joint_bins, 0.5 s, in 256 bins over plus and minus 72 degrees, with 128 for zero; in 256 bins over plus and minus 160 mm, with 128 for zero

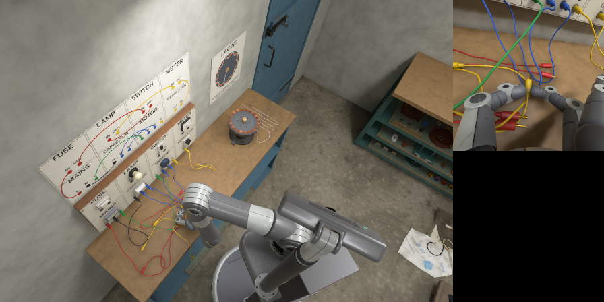R joints -53 70 1 125 61 -87 113, 471 323 838, 84 23 -49, 35 -92 16, 5, tips 0 -16 159, 30 125 157, 0 13 161, -30 124 157. Torso joints 886. Base. Camera -119 443 2381, 47 -26 -85, -38 -92 7

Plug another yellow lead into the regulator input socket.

128 126 128 130 128 128 127 0 128 139 121 128 117 137 128 112 116 128 117 136 128 128 128 128
